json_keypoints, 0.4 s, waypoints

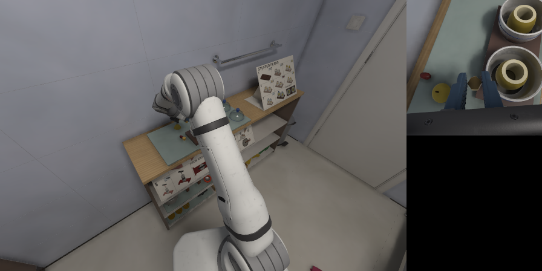R 704 119 926, 46 -44 -77, -70 -72 0, 20. Camera 4 137 1472, 71 -11 -70, -16 -99 0
{"arm": {"points": [649.6, 172.4, 1018.7, 718.4, 133.8, 926.1, 690.5, 105.0, 926.0]}}

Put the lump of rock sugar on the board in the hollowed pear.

{"arm": {"points": [657.1, 20.4, 1030.2, 732.7, -1.6, 937.7, 713.6, -34.2, 937.6]}}
